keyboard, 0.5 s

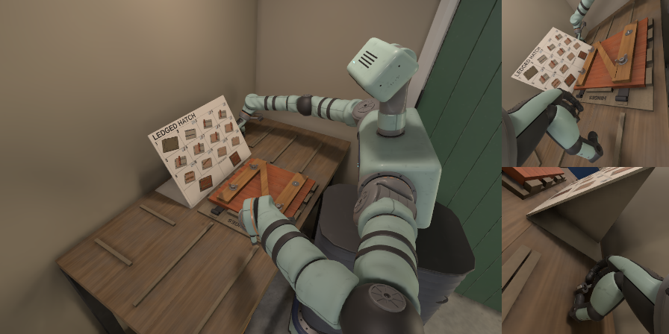R -59 713 1178, 0 100 -1, -82 -1 -57, 17, tips 14 19 91, 14 60 91, 5 37 61. L 1 591 479, 0 100 0, 38 0 -93, 27, tips 13 -12 91, 13 -67 91, 6 -37 62. Base. Camera 713, 1 60 80, 100 -1 0

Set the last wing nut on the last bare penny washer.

R> x12 thumb 1 7 -1 index 1 -6 0 L> x1
